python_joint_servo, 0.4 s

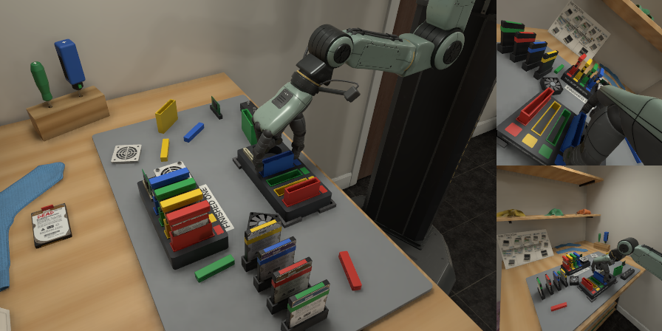R joints 21 -4 112 -1 -71 2, 528 -151 79, 0 0 -100, 92 -38 0, 49, tips 20 11 149, 19 103 150, 8 54 76, -13 52 68. Torso joints 781. Base. Camera 1100 237 649, -59 -48 -65, -64 77 0
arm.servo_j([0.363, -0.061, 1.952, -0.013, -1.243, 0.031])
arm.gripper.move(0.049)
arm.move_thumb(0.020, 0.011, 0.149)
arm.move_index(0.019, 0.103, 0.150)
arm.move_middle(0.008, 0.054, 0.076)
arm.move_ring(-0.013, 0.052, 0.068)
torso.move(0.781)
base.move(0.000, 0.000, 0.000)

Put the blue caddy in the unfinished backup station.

arm.servo_j([0.362, -0.058, 1.971, -0.016, -1.266, 0.035])
arm.gripper.move(0.055)
arm.move_thumb(0.020, 0.004, 0.149)
arm.move_index(0.019, 0.109, 0.150)
arm.move_middle(0.008, 0.053, 0.078)
arm.move_ring(-0.013, 0.050, 0.069)
